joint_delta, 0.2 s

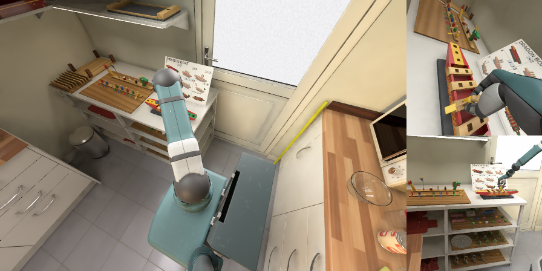R joints 48 56 81 8 0, 519 -496 923, -3 3 -100, 67 -75 -4, 7, tips 15 31 124, 16 60 125, 7 46 63. Torso joints 730. Base. Head -65 55. Camera -30 108 1670, 24 -52 -82, -91 -42 0

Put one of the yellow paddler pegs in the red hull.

R500503499498500493t500508498i501493498m500500500 B500500500
